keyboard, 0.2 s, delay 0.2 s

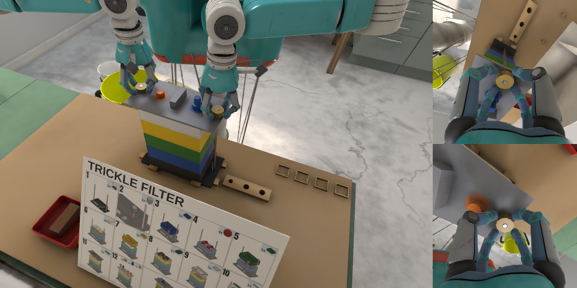R -173 414 540, 1 100 -1, -84 1 55, 36, tips 0 -25 123, 25 0 123, 0 25 123, -25 0 123. L 24 415 461, 0 100 -1, 78 0 -63, 37, tips 0 25 123, 25 0 123, 0 -25 123, -25 0 123. Base. Camera 702, 4 76 65, 100 -5 0

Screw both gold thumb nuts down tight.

R> e3 x13 thumb 0 3 0 index -2 0 0 middle 0 -3 0 ring 3 0 0 L> e3 x24 thumb 0 -3 0 index -2 0 0 middle 0 4 0 ring 4 0 0
